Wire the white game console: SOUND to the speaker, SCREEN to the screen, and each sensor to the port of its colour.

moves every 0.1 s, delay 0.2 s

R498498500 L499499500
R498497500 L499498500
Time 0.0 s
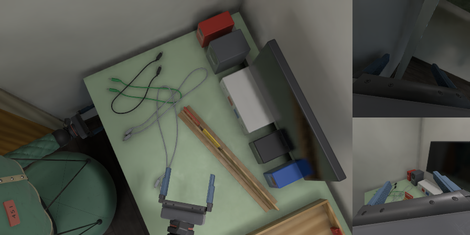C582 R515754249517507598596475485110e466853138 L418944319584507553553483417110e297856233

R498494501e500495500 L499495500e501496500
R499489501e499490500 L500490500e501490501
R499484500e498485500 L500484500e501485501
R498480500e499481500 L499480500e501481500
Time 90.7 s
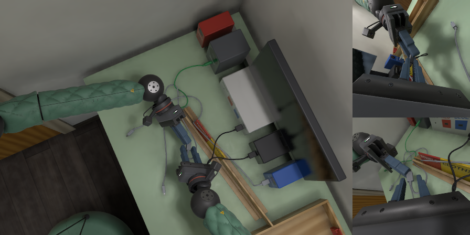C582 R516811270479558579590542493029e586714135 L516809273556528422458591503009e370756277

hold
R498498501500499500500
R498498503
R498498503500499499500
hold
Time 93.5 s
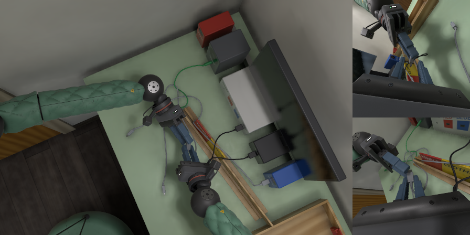C582 R516811270478558578591542494015e586713136 L516809273556528422458591503034e369756278

R498500509499503499500 L477493505495499500500
R498501520498506498500 L472494497490498500500
R499502532498510496500 L470497485486497500500
R501503542497513495500 L472499478485497500500
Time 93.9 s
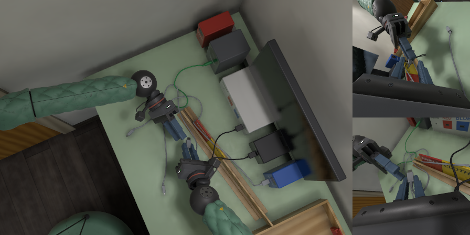C582 R515812274482559578591541490015e586714141 L508807275557523421458591496034e361756278

R502503550496516494500e483505562 L474501474484498500500
R502503553496517494500 L478500476486498499500
R502503555496518493500 L482501478488498499500
R502503553495518493500 L486500483491498500500
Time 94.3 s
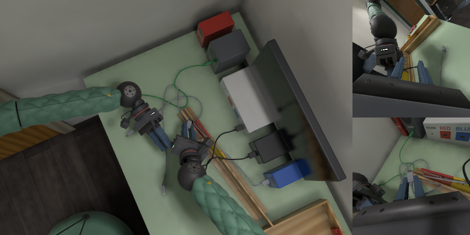C582 R517814294503564577589533469015e579716163 L498807266560506420459587475034e349765272

R501502553496517494500 L489499487493499500500e496507493
R501502554496518494500 L492499491496500500500
R501503553496518493500 L496499496498500500500
R501502553495517493500e452509562
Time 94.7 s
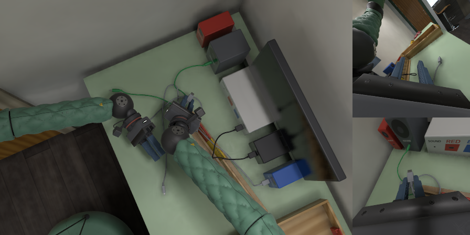C582 R518816317527567569581523446015e567720187 L493808260562497421459584465034e344768268

R501502552496517494500e447509561
R501501552496518494500
R501502551496518494500
R501503549496517494500
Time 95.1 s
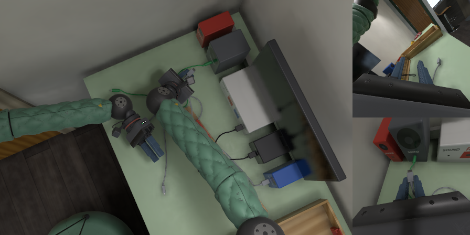C582 R518818340549568555566512426015e547723210 L493808260562497421459584464034e344769268

R501505543497515494500e421524544
R501507538497513495500e416526539
R501513528498510496500
R502514521499507497500
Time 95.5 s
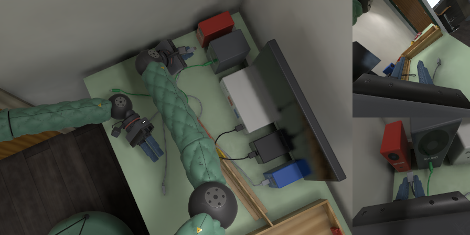C582 R519821360565566538548503412015e518730228 L493808260562497421459584464034e344769268

R502514513499504498500
R502513507500502499500
R503510501
R502504497
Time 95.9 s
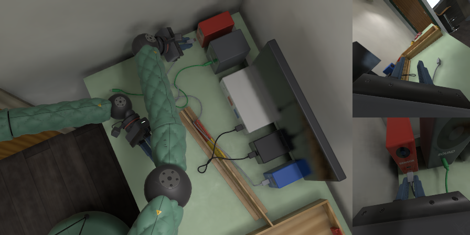C582 R519828368569565532542500409015e495734236 L493808260562497421459584464034e344769268

R501499495500500500500
hold
hold
hold
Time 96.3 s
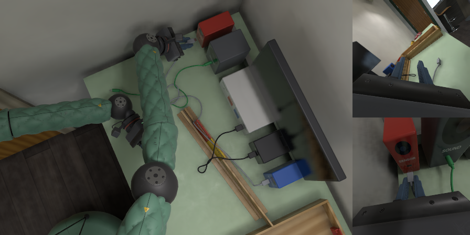C582 R519830368570565531541500409015e491735237 L493808260562497421459584464034e344769268

hold
L501499498
L502499497
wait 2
L500498499
